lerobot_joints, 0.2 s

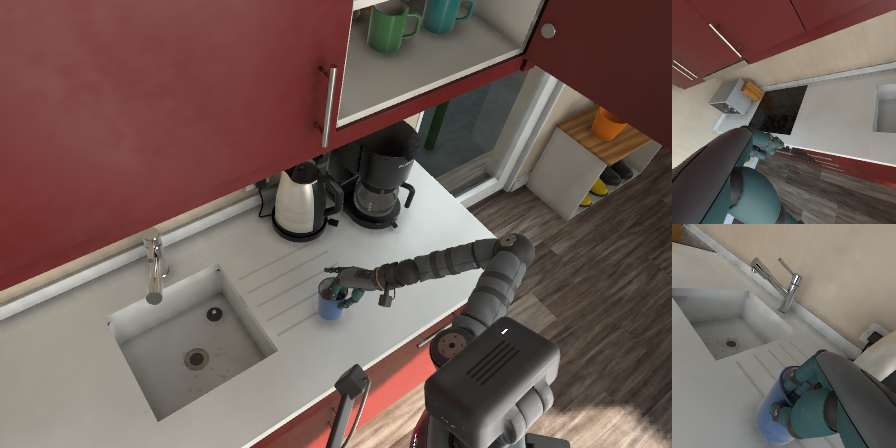R joints 63 120 -105 120 -141 3 -116, 297 -423 263, 22 20 -95, 95 -28 16, 0, tips 19 42 123, 20 65 129, 5 51 119, -12 47 115, -36 121 88. L joints 161 15 -107 28 112 -115 13, 370 184 827, 0 0 -100, -100 0 0, 96, tips 15 12 123, 21 -106 124, 4 -106 125, -13 -107 122, -28 -104 102. Torso joints 849. Camera 319 309 1484, 2 -63 -78, -98 -16 10
{"right_j1.pos": 63.1, "right_j2.pos": 119.8, "right_j3.pos": -104.5, "right_j4.pos": 120.2, "right_j5.pos": -141.1, "right_j6.pos": 2.9, "right_j7.pos": -116.1, "right_grip.pos": 0, "right_thumb_x.pos": 18.7, "right_thumb_y.pos": 42.5, "right_thumb_z.pos": 123.4, "right_index_x.pos": 19.6, "right_index_y.pos": 64.8, "right_index_z.pos": 128.6, "right_middle_x.pos": 4.7, "right_middle_y.pos": 50.7, "right_middle_z.pos": 119.1, "right_ring_x.pos": -11.9, "right_ring_y.pos": 46.7, "right_ring_z.pos": 114.7, "right_little_x.pos": -36.5, "right_little_y.pos": 121.3, "right_little_z.pos": 88.1, "left_j1.pos": 160.9, "left_j2.pos": 15.0, "left_j3.pos": -106.5, "left_j4.pos": 28.1, "left_j5.pos": 112.2, "left_j6.pos": -115.3, "left_j7.pos": 13.5, "left_grip.pos": 100, "left_thumb_x.pos": 15.0, "left_thumb_y.pos": 12.0, "left_thumb_z.pos": 123.1, "left_index_x.pos": 21.1, "left_index_y.pos": -105.6, "left_index_z.pos": 124.2, "left_middle_x.pos": 4.0, "left_middle_y.pos": -106.2, "left_middle_z.pos": 125.3, "left_ring_x.pos": -12.6, "left_ring_y.pos": -106.9, "left_ring_z.pos": 121.5, "left_little_x.pos": -28.2, "left_little_y.pos": -104.4, "left_little_z.pos": 102.2, "t1.pos": 849.4}

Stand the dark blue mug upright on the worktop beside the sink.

{"right_j1.pos": 65.0, "right_j2.pos": 119.8, "right_j3.pos": -106.5, "right_j4.pos": 120.1, "right_j5.pos": -142.5, "right_j6.pos": 3.2, "right_j7.pos": -116.4, "right_grip.pos": 0, "right_thumb_x.pos": 10.7, "right_thumb_y.pos": 64.6, "right_thumb_z.pos": 112.1, "right_index_x.pos": 21.2, "right_index_y.pos": 55.9, "right_index_z.pos": 127.0, "right_middle_x.pos": 4.8, "right_middle_y.pos": 48.4, "right_middle_z.pos": 118.0, "right_ring_x.pos": -10.1, "right_ring_y.pos": 37.3, "right_ring_z.pos": 108.0, "right_little_x.pos": -36.8, "right_little_y.pos": 121.0, "right_little_z.pos": 88.5, "left_j1.pos": 160.8, "left_j2.pos": 14.5, "left_j3.pos": -106.6, "left_j4.pos": 26.9, "left_j5.pos": 112.0, "left_j6.pos": -115.6, "left_j7.pos": 12.8, "left_grip.pos": 100, "left_thumb_x.pos": 15.0, "left_thumb_y.pos": 12.0, "left_thumb_z.pos": 123.1, "left_index_x.pos": 21.1, "left_index_y.pos": -105.6, "left_index_z.pos": 124.2, "left_middle_x.pos": 4.0, "left_middle_y.pos": -106.2, "left_middle_z.pos": 125.3, "left_ring_x.pos": -12.6, "left_ring_y.pos": -106.9, "left_ring_z.pos": 121.5, "left_little_x.pos": -28.2, "left_little_y.pos": -104.3, "left_little_z.pos": 102.2, "t1.pos": 848.2}
